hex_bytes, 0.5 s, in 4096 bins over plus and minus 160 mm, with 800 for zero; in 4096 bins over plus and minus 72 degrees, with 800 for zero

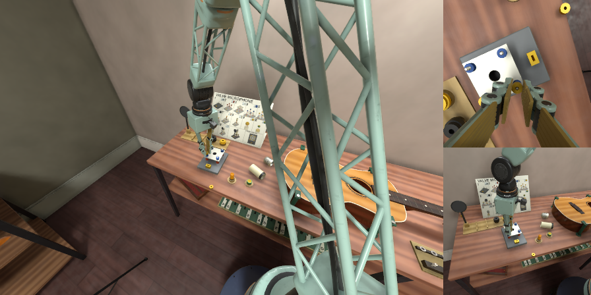R -85 561 599, 0 100 0, -81 0 -58, 18. Base. Head -5 42. Camera 653, 0 67 74, 100 0 0

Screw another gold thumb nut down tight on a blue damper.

7FF7FD805803801700CF7800800800800800
